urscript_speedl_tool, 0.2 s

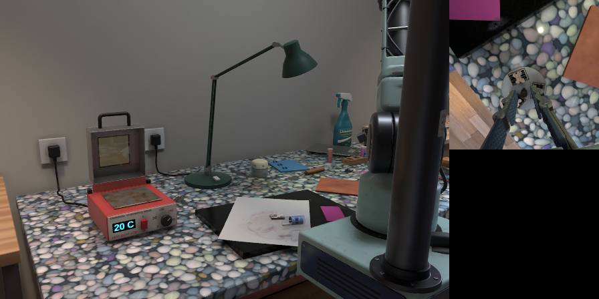R 469 380 1078, -1 100 0, -22 0 98, 30. Base. Camera 1176, 0 22 97, 100 0 0

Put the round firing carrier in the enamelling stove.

speedl(in_tool([-0.001, 0.001, 0.012, 0.00, 0.00, 0.00]), a=5)
rq_move(199)
set_base([0.000, 0.000, 0.00])
